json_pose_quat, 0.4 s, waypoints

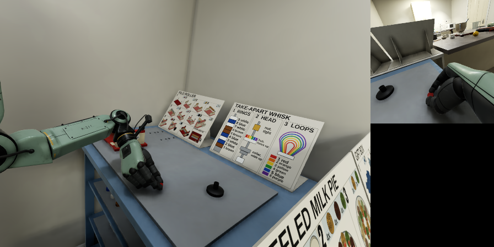R 447 -130 31, 52 -48 -71, -68 -73 0, 1, tips 19 42 148, 21 72 149, 9 52 78, -14 50 70. Base. Camera 123 -541 370, 68 69 -25, 73 -68 13
{"arm": {"position": [0.447, -0.130, 0.031], "rotation": [0.139, 0.860, -0.340, 0.355], "gripper": 0.001, "thumb": [0.019, 0.042, 0.148], "index": [0.021, 0.072, 0.149], "middle": [0.009, 0.052, 0.078], "ring": [-0.014, 0.050, 0.070]}, "base": [0.000, 0.000, 0.000]}

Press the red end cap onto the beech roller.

{"arm": {"position": [0.452, -0.111, 0.071], "rotation": [0.084, 0.865, -0.349, 0.351], "gripper": 0.000, "thumb": [0.025, 0.076, 0.132], "index": [0.028, 0.039, 0.134], "middle": [0.009, 0.053, 0.076], "ring": [-0.014, 0.051, 0.068]}}
